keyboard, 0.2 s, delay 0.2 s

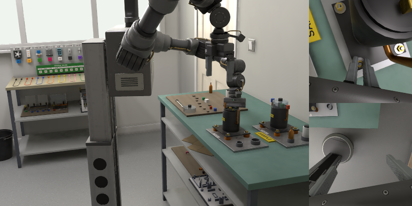R 228 274 1290, 0 100 0, 47 0 -88, 110. L 393 616 1757, -9 94 -33, -96 0 27, 12. Base. Camera 666, -1 28 96, 100 3 0

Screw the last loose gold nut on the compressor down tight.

L> e10 x12
